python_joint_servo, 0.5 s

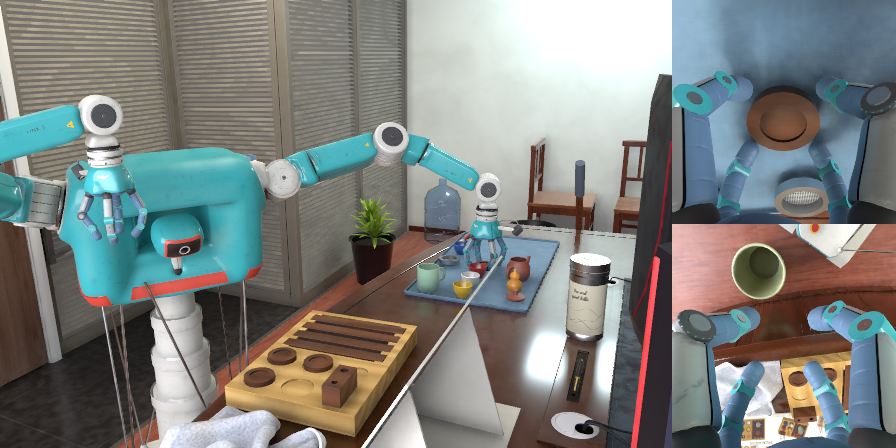R joints 106 56 -55 122 122 -101 20, 310 -137 280, -1 0 -100, 24 97 0, 51, tips 0 -32 123, 32 0 123, 0 32 123, -32 0 123. L joints 24 107 -72 57 -41 61 -70, 213 809 19, 0 0 -100, 96 -29 0, 64, tips 0 39 123, 38 0 123, 0 -39 123, -39 0 123. Torso joints 328. Base. Camera 1416 -214 564, -87 41 -26, 44 90 -3
right.servo_j([1.844, 0.972, -0.963, 2.126, 2.122, -1.771, 0.343])
right.gripper.move(0.051)
right.move_thumb(0.000, -0.032, 0.123)
right.move_index(0.032, 0.000, 0.123)
right.move_middle(0.000, 0.032, 0.123)
right.move_ring(-0.032, 0.000, 0.123)
left.servo_j([0.416, 1.862, -1.255, 0.989, -0.720, 1.073, -1.221])
left.gripper.move(0.064)
left.move_thumb(0.000, 0.039, 0.123)
left.move_index(0.038, 0.000, 0.123)
left.move_middle(0.000, -0.039, 0.123)
left.move_ring(-0.039, 0.000, 0.123)
torso.move(0.328)
base.move(0.000, 0.000, 0.000)

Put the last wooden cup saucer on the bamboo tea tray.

right.move_thumb(0.000, -0.032, 0.124)
left.servo_j([0.414, 1.857, -1.255, 0.986, -0.720, 1.069, -1.222])
left.gripper.move(0.047)
left.move_thumb(0.000, 0.027, 0.123)
left.move_index(0.027, 0.000, 0.123)
left.move_middle(0.000, -0.027, 0.123)
left.move_ring(-0.027, 0.000, 0.123)
